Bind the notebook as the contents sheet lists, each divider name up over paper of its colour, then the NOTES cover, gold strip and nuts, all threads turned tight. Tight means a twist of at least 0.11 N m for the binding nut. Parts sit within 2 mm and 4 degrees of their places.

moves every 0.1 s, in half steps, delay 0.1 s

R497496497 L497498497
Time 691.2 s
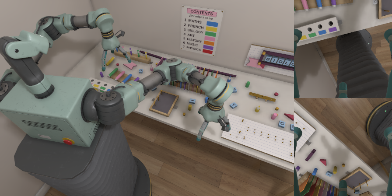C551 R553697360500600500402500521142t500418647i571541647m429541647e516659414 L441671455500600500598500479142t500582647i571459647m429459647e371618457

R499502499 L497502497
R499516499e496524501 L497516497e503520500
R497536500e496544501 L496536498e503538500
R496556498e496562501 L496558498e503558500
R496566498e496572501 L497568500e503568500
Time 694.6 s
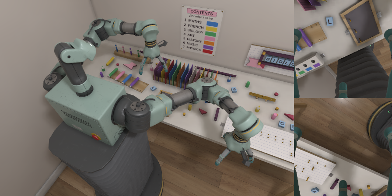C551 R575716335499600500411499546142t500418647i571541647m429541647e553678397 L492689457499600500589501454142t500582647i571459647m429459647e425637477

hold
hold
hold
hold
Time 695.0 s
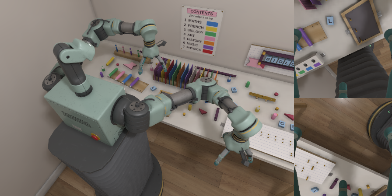C551 R574715335500600500411500546142t500418647i571541647m429541647e553678397 L491689457500600500589500454142t500582647i571459647m429459647e424637477

hold
R494476497494502503500t500506500i495497500m505497500 L492496500496494498500t500494500i495503500m505503500
R493454496487506504500t500512500i490494500m510494500 L484496501492488500500t500488500i489506500m511506500
R490420495476510509500t500511500i490494500m510494500 L476496504484478498500t500489500i490506500m510506500
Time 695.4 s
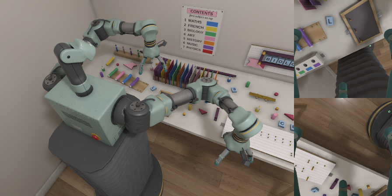C551 R574714335499600499411500546140t500422647i568539647m432539647e553676398 L491689457500600499589500455140t500578647i568461647m432461647e424637477

R487396495467514512500t500509499i491495499m509495499 L469498505480470497500t500491500i491505500m509505500
R483376497460518513500t500506500i491495500m509495500 L464498506476464498500t500494500i490506500m510506500
R479368498456520511500t500505500i490495500m510495500 L460498505473460498500t500495500i490506500m510506500
R474364502454524510500t500506500i490494500m510494500e484472529 L460496505473458498500t500495500i491505500m509505500
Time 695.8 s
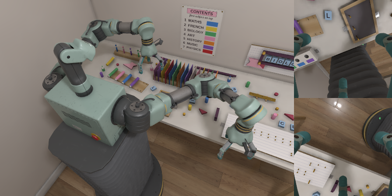C551 R573699334492598483415503552112t500434647i555532647m445532647e552671402 L487689457502599489595495470112t500566647i555468647m445468647e418642481

R470366506455524507500t500507500i490494500m510494500 L457496504470456498500t500493500i490505500m510506500
R464368512453526506500t500508500i490494500m510494500 L459496506473456498500t500492500i490506500m510506500
R460372516453528503500t500508500i490494500m510494500 L459498506473454498500t500492500i490506500m510506500
R456374523455528502500t500508500i490494500m510494500 L457498504475454499500t500492500i490506500m510506500
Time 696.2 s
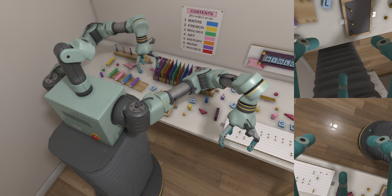C551 R568679334485591461422513561088t500443647i543525647m457525647e549666406 L482689458507597476599491493088t500558647i543475647m457475647e409649486

R453378526455530499500t500508500i490494500m510494500 L457498504475454499500t500491500i490506500m510506500
R448382530456530497500t500508500i489494500m511494500e477488528 L457496504476454501500t500491500i489506500m511506500
R444386534455530496500t500511500i489494500m511494500 L457496504476454501500t500489500i489506500m511506500e443556513
R441390539456530495500t500512500i489494500m511494500 L459496503476454501500t500488500i489507500m511506500
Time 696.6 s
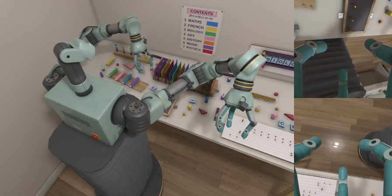C551 R561660338477579444432529567062t500453647i531518647m469518647e546663410 L476688459514593466598492519063t500547647i531482647m469482647e400656488

R437394544456532495500t500512500i489494500m511494500 L459498503476454501500t500488500i490506500m507504500
R432398550458532493500t500512500i489493500m511493500 L457498504476454501500t500487500i495503500m505503500
R428402555459534492500t500513500i495497500m505497500 L457498504479452501500t500487499i497502499m504502499
R425408560459534492500t500513500i495497500m505497500 L456498503480452502500t500496499i494503498m506504498
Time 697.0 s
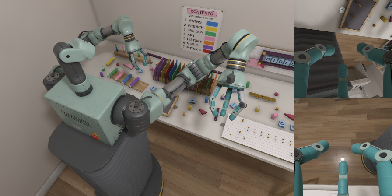C551 R552644345469566431444546569033t500468647i518511647m482511647e542662415 L470688459523588459590496543038t500531647i521488647m478487647e391665490

R422414563461534490500t500513500i496498500m504498500 L459498503482452504500t500489495i483510492m518510492
R420420567459534489500t500503498i493496497m507496497e464498532 L459496503482452504500t500498500i498501500m502501500
R419426571461534488500t500511494i482490490m518490490e467498529 L459496503482452504500t500491497i492504496m508504496
R416434577462536486500t500503499i496498498m504498498e464504529 L459496500482452504500t500503503i509495504m491495504
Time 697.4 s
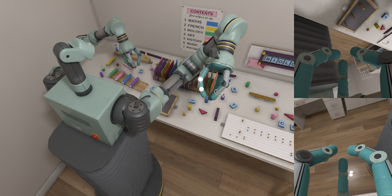C551 R541631355460552425459563566015t500480646i512507646m488507646e537661419 L465688460533584457576503564018t500522645i512493644m488493644e382671489

R411440581465538486500t500510497i491495495m509495495 L459498500483452505500t500501502
R410444585465538486500t500513494i485492490m515492490 L459496500483450505500
R408452587466538485500t500497503i507504504m493504504 L460498502484450507500
R408462592465538483500t500494504 L460498502484450507500
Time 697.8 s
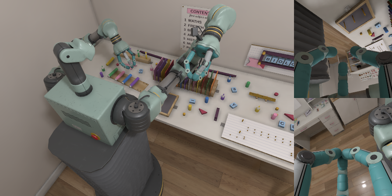C551 R527621368448541425476578558000t500490642i506502642m494502642e531661424 L459688461542581460557511581028t500523647i519489647m481489647e373676488

R410470597468540484500 L460496502486450505500
R408480601469540482500e461516523 L460496502487450507500
R409488602471542481500e478518512 L459496500488450508500
R411496604472542479500e514530489 L460496499488450508500
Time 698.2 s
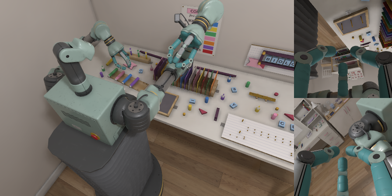C551 R513617383437533430494588547014t500484646i513507647m487507647e525662428 L453688462549580466533519592029t500523647i519489647m480489647e365679486

R414504604472542479500e546536467 L463496499490452510500
R416516607475542477500e578534443 L465496498490454510500
R419528610478542477500e587522435 L469496499491458508500
R425538612479544475500e588506430 L475496499493466507500
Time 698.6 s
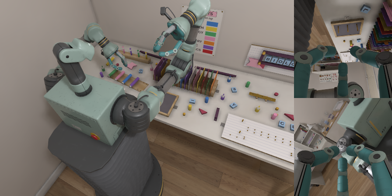C551 R500617401427531439513594532015t500484646i514507647m486507647e532666422 L447687462553581474508526596029t500523647i519489647m480489647e359679485

R426546614481544474500e574496438 L480498499494474505500
R433556616482544473500e555488453
R439562616485544473500e530490474 L493498498499492501500
R447572613488544470500e516496485
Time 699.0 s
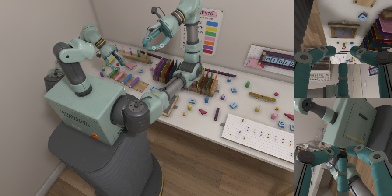C551 R489624419419536453532593517015t500484646i514507647m486507647e541665415 L445687463554582479494528596029t500523647i519489647m480489647e357680484

R454578612490544469500
R459582611491542467500
R464586608492542466500
R473592605494540464500
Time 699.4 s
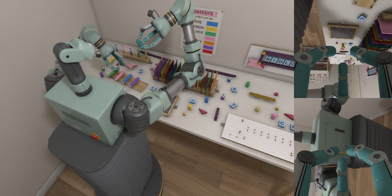C551 R482636437417546468548587502015t500484646i514507647m486507647e541665415 L444687463554582480493529596029t500523647i519489647m480489647e356680484

R483598601495540463500
R494602599500538462500
R503606593501538460500e496502504
R510608592503536459500e491502508
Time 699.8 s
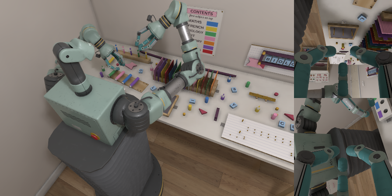C551 R479652454423561483563577488015t500484646i514507647m486507647e541664415 L444688463554582480493529596029t500523647i519489647m480489647e356680484

R516608590503534459500
R525608584504532458500
R536606579505530456500
R546604572507530455500
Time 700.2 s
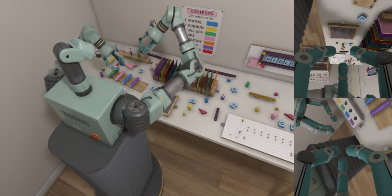C551 R482669469436577496575562476015t500484646i514507647m486507647e539665417 L444687463554582480493529596029t500523647i519489647m480489647e356679484

R553602568508528454500
R560600564510526452500e491506508
R565596563508524451500
R571590557510520449500
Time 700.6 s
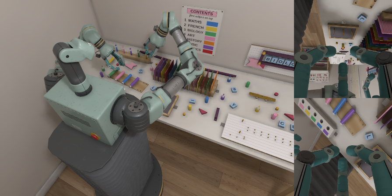C551 R491686480456590507584543466015t500484646i514507647m486507647e539665417 L444688463554582480493529596029t500523647i519489647m480489647e356680484

R575584553510518449500
R581576548513514449500
R585570543513512449500e499490501
R585564538513512452500e498488504
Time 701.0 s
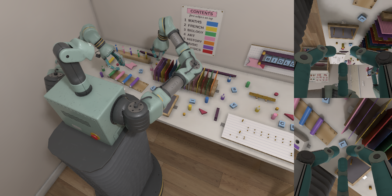C551 R503699489482597515589522459015t500484646i514507647m486507647e538665418 L444688463554582479493529596029t500523647i519489647m480489647e356680484

R580556535513510455500e498482504
R566544529510508463500
R549532520506506472500
R532520511
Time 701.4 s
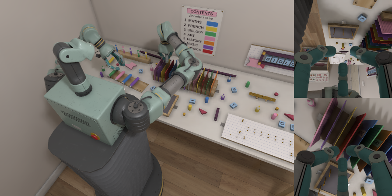C551 R515708494506598520589504456015t500484646i514507647m486507647e538663418 L444687463554582479493529596029t500523647i519489647m480489647e356679484

R515510505503502492500
R506502500
hold
hold
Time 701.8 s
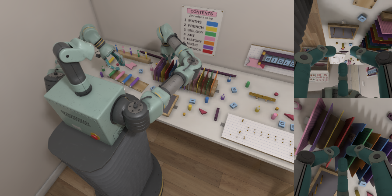C551 R518710496511597522589500454015t500484646i514507647m486507647e538663418 L444688463554582479493529596029t500523647i519489647m480489647e356680484

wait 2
R500496494 L500496494
L500494494
R500494494
hold
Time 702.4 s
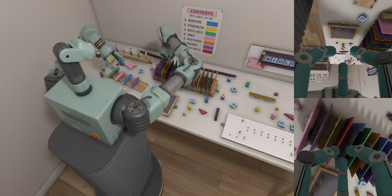C551 R518710496511597522589500455015t500484646i514507647m486507647e538663418 L444687462554582480493529596029t500523647i519489647m480489647e356679484

hold
hold
R497514491
R495530486
R496546487
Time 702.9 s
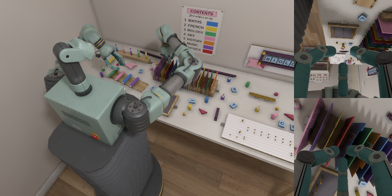C551 R518712495511597522589500455015t500484646i514507647m486507647e539664417 L444687462554582480493529596029t500523647i519489647m480489647e356679484

R499554493e499526499
R501558499e494518505
R503560503
R503554503
